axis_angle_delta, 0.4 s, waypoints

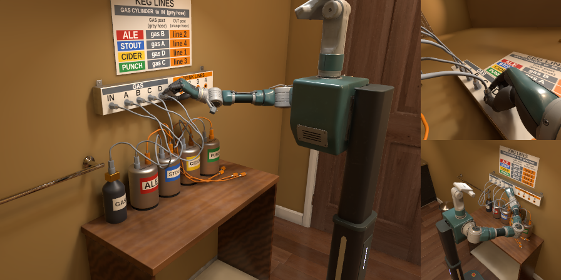R 673 172 453, 61 74 -30, -17 48 86, 3, tips 17 34 124, 16 60 125, 7 45 62, -10 43 56, -22 42 51. Base. Camera -442 1031 727, 67 -67 -32, -71 -71 1

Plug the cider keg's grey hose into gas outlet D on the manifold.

position: 1.4 0.0 -0.2; rotation: 0.21 0.36 -0.91 0.7; gripper: 0.0; thumb: 0.4 3.8 -2.1; index: 0.8 -3.7 -2.2; middle: 0.0 0.0 0.0; ring: 0.0 0.1 0.0; little: 0.1 0.0 0.0
base: 0.0 0.0 0.0
